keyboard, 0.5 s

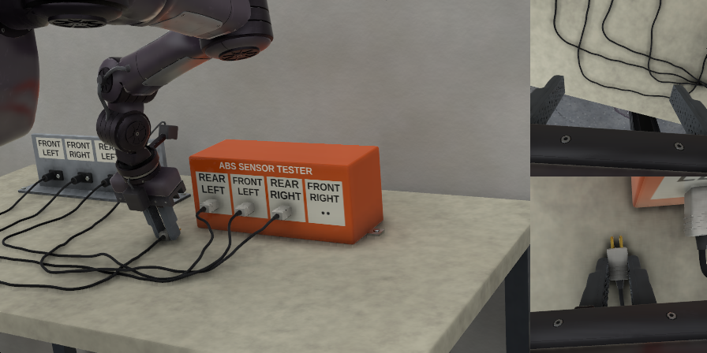R -213 480 1405, 17 94 30, 87 0 -50, 19. L -477 192 1448, 0 100 0, 95 0 -31, 110. Camera 496, -3 27 96, 100 10 0

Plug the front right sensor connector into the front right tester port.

R> d3 r38 s2 x19
